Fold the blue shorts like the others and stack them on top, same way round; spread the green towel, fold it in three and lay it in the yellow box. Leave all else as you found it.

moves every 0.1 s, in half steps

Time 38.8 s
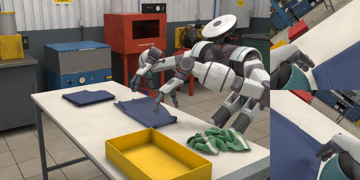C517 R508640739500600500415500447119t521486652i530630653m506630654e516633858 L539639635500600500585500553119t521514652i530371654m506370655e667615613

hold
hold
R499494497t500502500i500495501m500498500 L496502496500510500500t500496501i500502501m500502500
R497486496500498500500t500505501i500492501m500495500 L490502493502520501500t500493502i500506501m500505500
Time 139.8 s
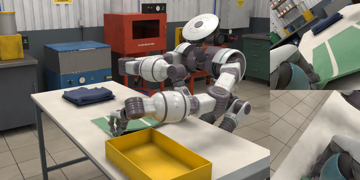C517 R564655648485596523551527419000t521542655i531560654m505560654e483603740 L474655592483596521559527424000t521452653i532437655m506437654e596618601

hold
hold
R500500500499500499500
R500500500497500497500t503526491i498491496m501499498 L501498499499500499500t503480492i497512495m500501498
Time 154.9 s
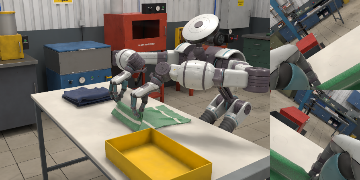C517 R470634664485598490417482448000t522547653i529565655m505561655e469599794 L500636610485598491583518553000t519454653i528435655m505436656e639589589

R544508529496500507500 L541506524493500507500e541506497
R542518528496500507500 L541514524493500507500
R542522528496500507500 L541520524496500507500
R541526526496500507500 L539524522497500506500
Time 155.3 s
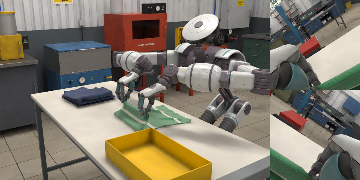C517 R479637670479597486418475448000t522547653i529565655m505561655e469601798 L508639615479597487582525552000t519454653i528435655m505435656e647592589

R539528522497500506500e500510508 L536524522496500507500
R533528520497502506500 L532526518495500506500
R529526519497500506500 L529526516496500504500
R528528517499500504500 L528526514497500503500
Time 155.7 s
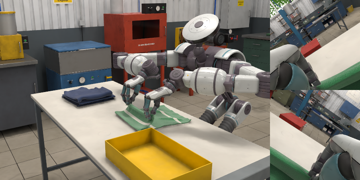C517 R485643674475595483419470449000t522547653i529565655m505561655e469604800 L515644619475595484581530551000t519454653i528435655m505435656e653596588

R523528516499500504500 L525524514
R522528515 L522524512499500501500
R520528513500500503500 L520526510497500503500
R516528512e500510500 L517526508
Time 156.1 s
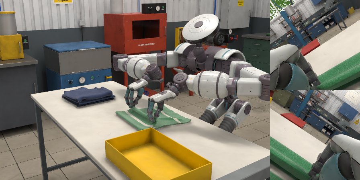C517 R490649677473595483420468449000t522547653i529565655m505561655e469608801 L519649621473595482580532550000t519454653i528435655m505435656e657599589

R516526509499500501500e500510500 L516526509500500503500e513506504
R512524508497500503500e501512501 L513524506500500503500
R510524507 L512520505
R506516505 L507516504499500501500
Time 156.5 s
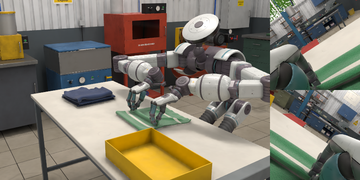C517 R493654678472594481420466450000t522547653i529565655m505561655e469611801 L522653623471594482580534550000t519454653i528435655m505435656e659600589

R503508503
hold
hold
R501500501501500499500 L503500500501500496500
R503500503504502496500t501520492i500487494m501497497 L504500501503500494500t504479492i502513494m501506495
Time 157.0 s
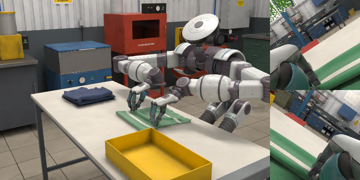C517 R493654678472594482420466450000t522547653i529565655m505561655e469611801 L522654623472594482580533550000t519454653i528435655m505435656e660601589

R504500504505502494500t500499498i500507500m501513499 L504498501504500493500t503500498i502492500m500488499
R507500504504500493500t499481500i500523499m500531502 L504498501504500493500t502519500i501480501m501479500
R507500504504500493500t499476501i499523500m501524501 L507498504504500493500t501524501i500476500m501475500
R507498504504500493500t499478501i500521499m501517499 L509498505504500493500t500522501i500480499m501482499
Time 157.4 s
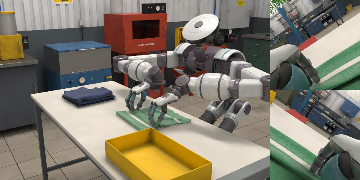C517 R494654679476596485419472449032t522533653i530584655m505586656e469611800 L524654624476596485581528551031t522468653i530417655m506415655e659600589

R509498505505500494500t500491500i500509500m501506498 L509498505505500494500t500509500i500491499m500492499
R509498505505500494500i500503499 L507500507505500494500t500502500m500499500
R510500504504500493500 L507500507504500493500t500499500
R510498504504500493500i500499500 L509498505504502493500
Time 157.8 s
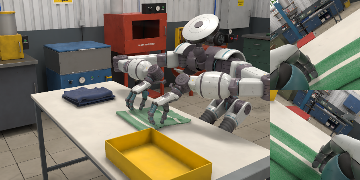C517 R496654681481597488417477448048t522524653i530592654m506592654e469611800 L526654625481597488582523552048t522477653i530408654m506408655e659599589

R510498507504500493500e500490500 L510498507504500493500
R510498507504500493500 L512498505504500493500
R513498506505500494500 L512498508504500493500
R516498509505500494500 L515498508504500493500
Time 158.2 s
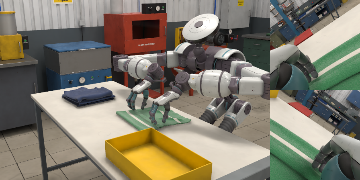C517 R499654682486599491416483448048t522524653i530592655m506592654e469609800 L528653627486599491583517552047t522476653i530408654m506408655e660598589

R516496509504500493500 L516496509504500493500
R516494509504500493500 L517494511504500493500
R516492509504500493500 L516494509507500493500
R515492508505500494500 L515492508507500493500
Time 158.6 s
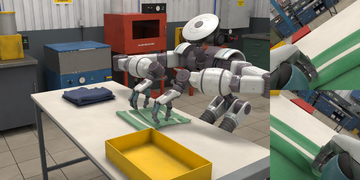C517 R503653684491599493416489447048t522524653i530592655m506592654e469609800 L532652629491599494584511553047t522476653i530408654m506408655e661597589

R512492505505500494500 L512490505504500493500
R509490502504500493500 L509488502503500494500
R507484501 L507486501
R507480501503500497500e498482496 L507482501503500497500e504484498
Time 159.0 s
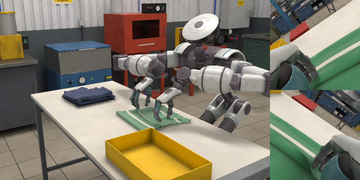C517 R505650685495600496415494447048t522524653i530592655m506592654e469608799 L534650630494600497585507553047t522476653i530408654m506408655e662595589

R508474500e499476489 L507474501
R507470498503500497500 L507468498501500496500
R506466497 L506468497
R504468496 L503468497501500499500
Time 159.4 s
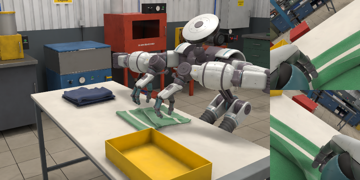C517 R507644685496600498415496447048t522524653i530592655m506592654e469603797 L536644630496600498585504553047t522476653i530408654m506408655e662592590

R503480497501500499500 L501480499501500499500
R501492499
hold
hold
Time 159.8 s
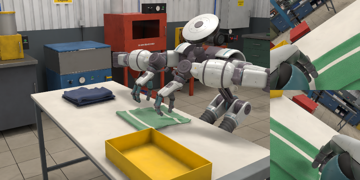C517 R507642684497600498415497447048t522524653i530592655m506592654e469602796 L536641629497600498585503553047t522476653i530408654m506408655e663591590

hold
hold
R500498500 L500498500
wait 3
B496501500
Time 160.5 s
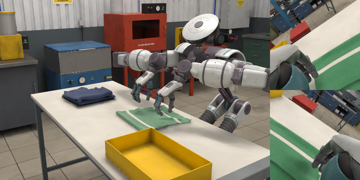C517 R507641684497600498415497447048t522524653i530592655m506592654e469602796 L536641629497600498585504553047t522476653i530408654m506408655e662591590

B485503500
B469506500
R507494504 B455508501
B447510501
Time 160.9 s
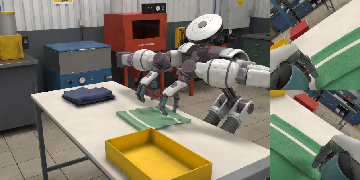C517 R517642688498600498415497447048t522524653i530592655m506592654e479602800 L546642633498600498585503553047t522476653i530408654m506408655e673591594

B446510501
B452509500
B463507500
B478504500
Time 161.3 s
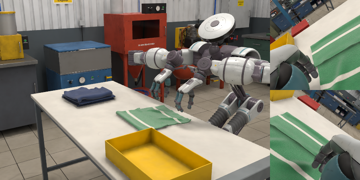C517 R537641697497600498415496447048t522524653i530592655m506592654e498602808 L566641642497600498585504553047t522476653i530408654m506408655e692591602

hold
hold
hold
hold
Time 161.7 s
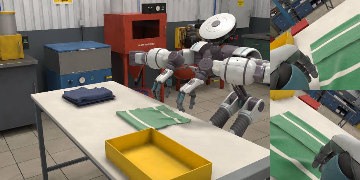C517 R538642697497600498415497447048t522524653i530592655m506592654e500602809 L567642642497600498585503553047t522476653i530408654m506408655e694591603

hold
hold
hold
hold
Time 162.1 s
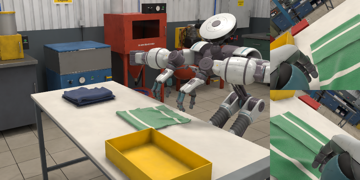C517 R538641698497600498415496447048t522524653i530592655m506592654e500602809 L568641643497600498585504553047t522476653i530408654m506408655e694591603

hold
hold
R501504501 L500504503
R501510501500502500500 L499510504
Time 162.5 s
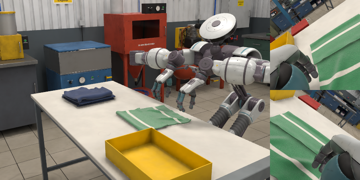C517 R538642698497600498415496447048t522524653i530592655m506592654e500602809 L568641643497600498585504553047t522476653i530408654m506408655e694591603

R503520503499504501500 L496520507500502500500
R503528503499504501500 L495526509499504501500
R504534504499506501500 L496532510499504501500
R502536504500506503500 L496536510499504501500
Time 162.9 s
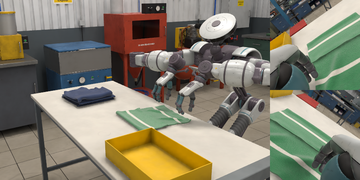C517 R539647698496600497414495450048t522524653i530592655m506592654e500606808 L567646644496600497586504551047t522476653i530408654m506408655e693593603

R502538504500506503500 L496538507500504503500
R501538501500506500500e500516497 L499540504501504501500
R501536501 L500536503
R499528501500504500500 L499530501500502500500
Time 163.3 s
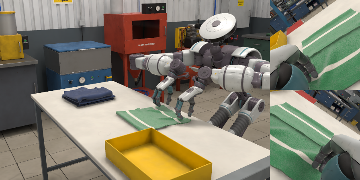C517 R539655699495600498412495453048t522524653i530592655m506592654e500609808 L566654646496600498587505549047t522476653i530408654m506408655e692597602

R499522501 L500522500e500502500
R500516500500502500500 L500516500
hold
L500502500
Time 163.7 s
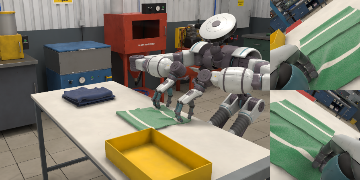C517 R539657699496600498411495455047t521524653i530592655m506592654e500611807 L566658646496600498587505549047t522476653i530408654m506408655e692597602

hold
Rm499499500 Lm500500499
Rt500502500i500498500 Lt500498500i500501500m500502499
R499506499t500505500i500495500m500495500 L499504499t500495500i500505500m500505500
R496506499 L494504497
R493506496t500505500i500495500m500495500 L493504496t500495500i500505500m500504500
R491506495t500506500i500495500m500495500 L493504496499500501500t500495500i500505500m500505500
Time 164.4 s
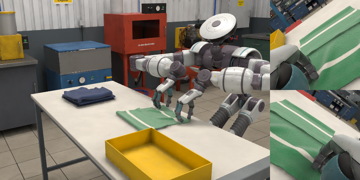C517 R539657699496600498411495454043t521524654i530587655m506588654e500612807 L566658645496600498587505549041t521474654i530413655m506413655e692597602

R493506496500500503500i500495500m500495500 L494504495t500494500i500505500m500505500
R493506496t501508499i500495500m500495500 L494506495i500505500m500505500
R493506496t501509499i500494500m500495500 L491506495499500501500t500493500i500505500m500505500
R493506496497500503500i500494500m500495500 L491506495t500492499i500505500m500505500
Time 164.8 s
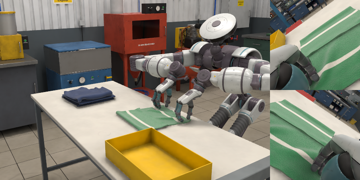C517 R538657698495600498411495455033t521528653i530581655m506582655e500611807 L565657645495600497587505549034t521473654i530419655m506418655e691597602

R493506496t500506500i500494500m500495500 Lt500491499i500505500m500505500
R493506496t500506500i500493500m500495500 L494506495499500504500t500490499i500505500m500505500
R493506496t500507500i500493500m500495500 L494506495i500505500m500506500
R490508496500500503500t500510499i500493499m500494499 L494506495t500493500i500506500m500506500
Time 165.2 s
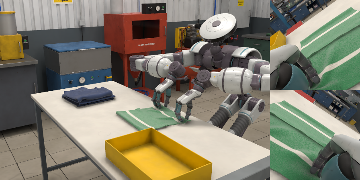C517 R537657697494600497411494455025t521530654i530574655m506576655e500612808 L564657644494600497587507548022t521466654i530425655m506424655e691598602

R490508496t500509499i500492499m500494500 L491506495t500493500i500506500m500506500
R490508496t500510499i500493499m500495500 L491506495499500501500t500492499i500506499m500506499
R490508496497500503500t500509499i500494500m500495500 L491508495t500491499i500506499m500506499
Rt500509499i500494500m500494500e500496506 L493508496499500501500t500491499i500506500m500506500
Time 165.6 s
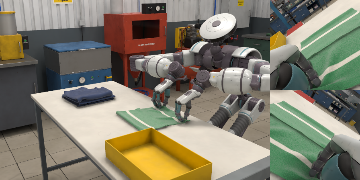C517 R535657697494600496411493454014t521534654i530566655m506570655e500612808 L562657644493600497587508548011t521462654i530431654m506431654e690598602

R491508498t501510499i500494499m500495500 L494506495m500505500
R490508496t500510499m500494500 L493508493499500501500t501491499i500506500m500505500
R493508496t500505499m500494499 Lt501490498i500504499m500503499
Rt501512497i500495498m500497498 L496508496t502478494i499511496m500506497
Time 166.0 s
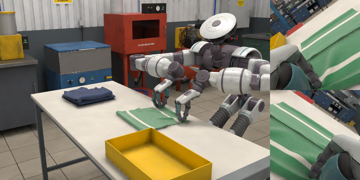C517 R534657697493600496411492454006t521537655i530562655m505565655e500611808 L562657643493600496587508548005t520461655i530436655m506436655e690598602

Rt502522494i499488496m501494497 Lt504467489i499518493m501510495
Rt503532489i499482492m501492495 Lt504465487i499519492m501511495
Rt503533488i499480491m501491495 Li499519491
Lt504465487
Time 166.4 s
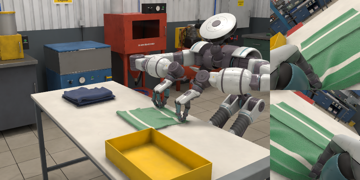C517 R534657696493600496411492454001t521540654i528561654m506562654e500611808 L561657643493600496587508548001t520459654i529438655m506437655e690598602

hold
hold
R496500499m501492496 L498500496
R496494499 L497494494
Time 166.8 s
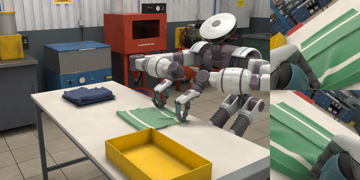C517 R534657696493600496411492455001t522540654i529561654m506562654e500611808 L561657643493600496587508548001t519458654i526437655m506437655e690598602

R494488497 L497488494
R496484499501500499500 L497484497501500499500
R496480499 L497480497
R494476497 L494478497
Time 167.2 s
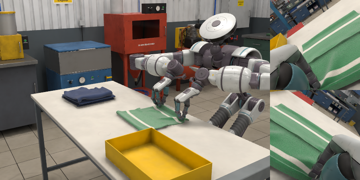C517 R533653696494600496411492455001t522540654i529561654m506562654e500609808 L560653643493600497587507548001t519458654i526437655m506437655e689597602

R490474496501500499500 L490474496500500497500
R486472495503500497500 L487472493501498496500
R480468492504498496500e499476501 L483468492503498494500e480478501
R477464490503498494500e499472504 L480468490e477476501
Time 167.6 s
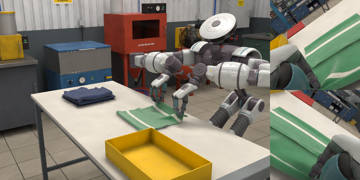C517 R530647694496600498411495454001t522540654i529561654m506562654e500606808 L557647641496600498587504549001t519458654i526437655m506437655e686594602

R473462488503498494500 L474466487503500494500
R468462487503498494500 L470466486503498494500
R465468484503498494500 L467470486503498494500
R464472483503500494500 L465476484503500494500
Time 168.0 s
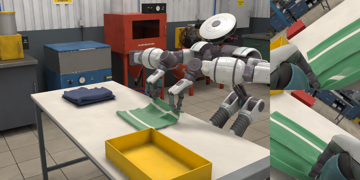C517 R523640692500600500412500453001t522540654i529561654m506562654e500602809 L551641639500600500587500550001t519458654i526437654m506437655e680590602

R461476480503500494500 L462478482504500493500
R457478479504498493500 L461480480504498493500
R452482478504498493500e500486494 L458482478504498493500e458482507
R451482477504498493500 L455486478504498493500
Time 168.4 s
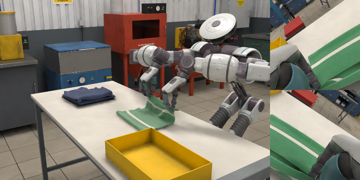C517 R514635687505600503412506452001t522540654i529561654m506562654e500599807 L543636634506600503586493551001t519458654i526437654m506437655e671587603

R451486477504498493500 L455488478504498493500
R451494477504498493500 L457494479504498493500
R451502477503500494500 L455502478503500494500
R452508478504500493500e501500487 L457508479505500494500e458496507
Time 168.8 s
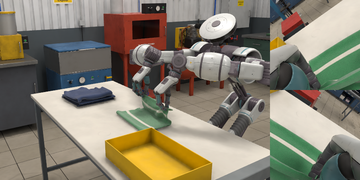C517 R505634683511599506413513452001t522540654i529561654m506562654e500599804 L534636630511599507585487551001t519458654i526437654m506437655e661585604

R454514479504498493500 L457514479505498494500
R455520478504498493500 L458516481504498493500
R457526479504498493500 L461522480504498493500
R458526481504498493500 L462522482504498493500
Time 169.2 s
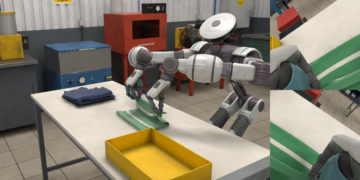C517 R495638678517598510415520451001t522540654i529561654m506562654e500600800 L525639626517598511583480552001t519459654i526437654m506437655e651586606

R462524482503500494500 L467522483503500494500
R468522484503500494500 L470520486503500494500
R471522487503498494500e502504486 L473520488503500494500e468502506
R473524488501498496500 L475524488501500496500e471504508
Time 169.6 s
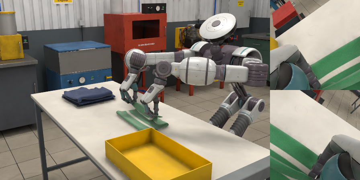C517 R489643675522597513417525451001t522540654i529561654m506562654e501602796 L519644623522597513582475551001t519459654i526437654m506437655e643587608

R474526490503500497500 L477524490503500497500e478506507
R478526491503500497500 L480524490503500497500
R481526491501498496500 L481522491503500497500
R483526492501498496500 L484524494501500496500
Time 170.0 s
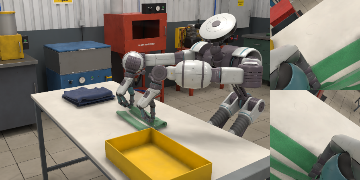C517 R484648673525596515418529451001t522540654i529561654m506562654e501605793 L515649621524596515581471551001t519459654i526438654m506437655e638589609

R484524494503500497500 L487522493501500496500
R488520495503500497500 L488520495
R491512498 L493512496501500499500
hold
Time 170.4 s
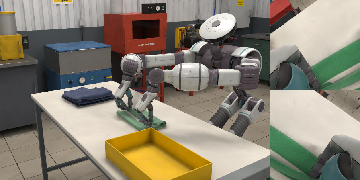C517 R482652672527595516418531451001t522540654i529561654m506562654e501607791 L513652620526595516581469550001t519459654i526438654m506437655e635591610

R500500500
hold
hold
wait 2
R493500499 L499502499
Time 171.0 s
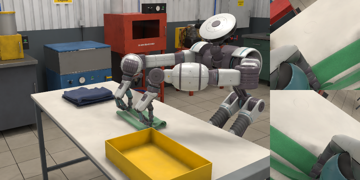C517 R482652672526595516418531451001t522540654i529561654m506562654e501607791 L513652621526595516581469550001t519459654i526438654m506437655e635591610

R487502496 L497502497
R484502494 L494504497
R486504495
R491502498
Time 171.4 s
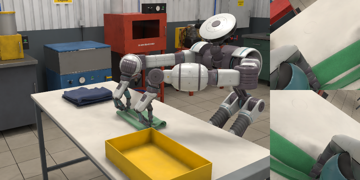C517 R480652671526595516418531451001t522540654i529561654m506562654e501607789 L512652620526595516581469550001t519459654i526438654m506437655e634592611

L499500499
hold
hold
hold
R497500500499500501500t503529490i500484493m500495497 L499502499499500501500t506468489i503517493m500507496
